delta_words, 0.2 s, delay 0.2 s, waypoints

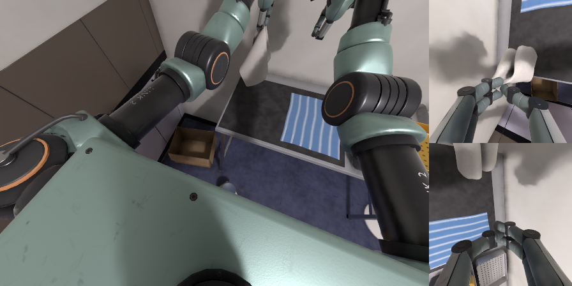R 354 277 559, 17 90 41, 34 -44 83, 0, tips 0 -2 140, 12 -4 143, -12 -3 142. L 173 276 633, 16 90 41, -33 44 -83, 0, tips 0 8 145, 12 -3 146, -12 -3 146. Base. Camera 1393, -1 89 45, 100 2 0

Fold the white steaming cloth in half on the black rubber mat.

R right 0t500494503i500510504m500511505 L right 0 tipaway 0t500473483i500519489m500522488 B500500500
